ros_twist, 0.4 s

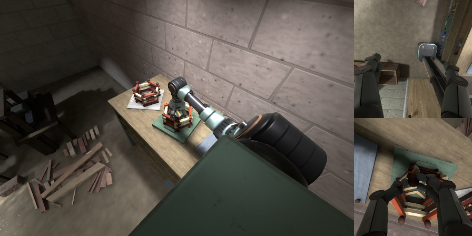R 488 -437 1041, 0 0 -100, 88 47 0, 16, tips 0 -17 145, 12 15 146, -12 15 146. L 380 352 1441, 0 0 -100, 0 -100 0, 126, tips 0 75 145, 12 -74 147, -12 -74 147. Base. Head -45 50. Camera 108 -54 1683, 45 -45 -77, -71 -71 0

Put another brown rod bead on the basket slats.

right_twist: {linear: {x: -0.001, y: -0.001, z: -0.012}, angular: {x: 0.00, y: 0.00, z: 0.00}}
right_gripper: {position: 0.000}
right_thumb: {thumb_x: 0.000, thumb_y: 0.000, thumb_z: 0.000}
right_index: {index_x: 0.000, index_y: 0.000, index_z: 0.000}
right_middle: {middle_x: 0.000, middle_y: 0.000, middle_z: 0.000}
left_twist: {linear: {x: 0.000, y: 0.000, z: 0.000}, angular: {x: 0.00, y: 0.00, z: 0.00}}
left_gripper: {position: 0.126}
left_thumb: {thumb_x: 0.000, thumb_y: 0.000, thumb_z: 0.000}
left_index: {index_x: 0.000, index_y: 0.000, index_z: 0.000}
left_middle: {middle_x: 0.000, middle_y: 0.000, middle_z: 0.000}
cmd_vel: {linear: {x: 0.000, y: 0.000}, angular: {z: 0.000}}
head: {pan: 0.00, tilt: 0.00}
